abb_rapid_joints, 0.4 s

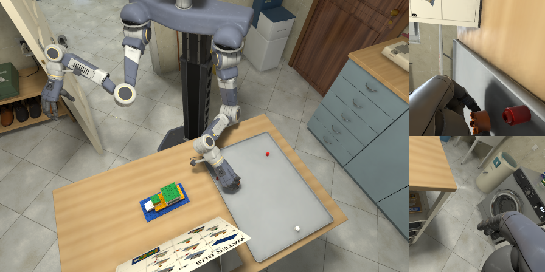R joints -8 64 64 103 -28 -108 -67, 470 -400 1041, 0 0 -100, 100 0 0, 96, tips 15 -12 123, 21 106 124, 4 106 125, -13 107 122, -28 104 102. L joints 45 19 -49 93 -38 -89 13, 452 414 887, -33 60 -73, -88 -48 0, 15, tips 15 -26 124, 15 -67 125, 7 -45 63, -10 -43 56, -22 -41 51. Torso joints 619. Base. Camera 912 404 1845, -55 -18 -82, -36 93 4
T_ROB_R: MoveAbsJ [-8.2,64.0,64.4,102.9,-28.3,-108.3,-66.9], vmax, fine, tool0;
T_ROB_R: g_MoveTo 96.0;
T_ROB_R: Set_thumb [15.0,-12.0,123.1];
T_ROB_R: Set_index [21.1,105.6,124.2];
T_ROB_R: Set_middle [4.0,106.3,125.3];
T_ROB_R: Set_ring [-12.5,106.7,121.6];
T_ROB_R: Set_little [-28.1,104.4,102.2];
T_ROB_L: MoveAbsJ [44.6,19.1,-48.6,92.6,-38.1,-88.7,13.2], vmax, fine, tool0;
T_ROB_L: g_MoveTo 14.9;
T_ROB_L: Set_thumb [14.9,-26.0,124.0];
T_ROB_L: Set_index [14.7,-66.9,125.0];
T_ROB_L: Set_middle [6.7,-44.7,62.7];
T_ROB_L: Set_ring [-10.1,-43.4,55.6];
T_ROB_L: Set_little [-21.9,-41.2,50.8];
Set_torso [618.9];
Set_base [0.0,0.0,0.0];

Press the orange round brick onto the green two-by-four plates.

T_ROB_L: MoveAbsJ [44.7,18.3,-48.8,91.4,-38.7,-87.3,14.3], vmax, fine, tool0;
T_ROB_L: g_MoveTo 0.3;
T_ROB_L: Set_thumb [16.2,-43.9,119.1];
T_ROB_L: Set_index [17.1,-50.3,120.2];
T_ROB_L: Set_middle [6.7,-44.8,62.6];
T_ROB_L: Set_ring [-10.2,-43.6,55.4];
T_ROB_L: Set_little [-21.4,-41.2,50.7];
Set_base [0.0,0.1,0.0];
